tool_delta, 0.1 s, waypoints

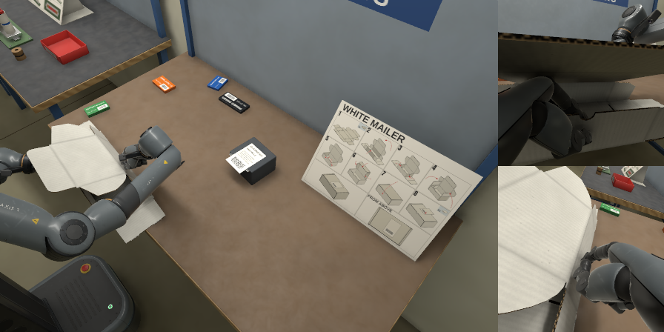R -380 886 686, -22 95 -23, -55 8 83, 0, tips 36 77 94, 30 110 121, 6 41 64, -13 38 60. L -569 906 678, 67 66 -32, -66 34 -67, 0, tips 17 -36 123, 24 -49 124, 6 -50 124, -13 -52 118. Base. Camera 1811, 0 78 63, 100 0 0

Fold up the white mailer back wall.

R502500503501500498500t499500500i500500500m500500500r500500500 L501497501501501500500t505466483i497527483m500501499r500500500 B500500500
